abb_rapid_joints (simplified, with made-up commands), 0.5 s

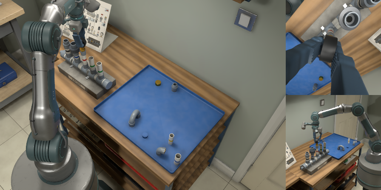R joints -35 27 81 0 73 95, 511 340 270, -1 0 -100, 86 51 -1, 21. Torso joints 96. Base. Camera -138 -607 1209, 48 40 -78, 65 -76 1
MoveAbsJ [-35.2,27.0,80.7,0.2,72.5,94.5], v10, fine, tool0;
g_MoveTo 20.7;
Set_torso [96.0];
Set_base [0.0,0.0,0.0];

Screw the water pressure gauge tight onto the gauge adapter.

MoveAbsJ [-34.5,26.3,82.9,0.1,70.8,144.5], v20, fine, tool0;
g_MoveTo 11.7;
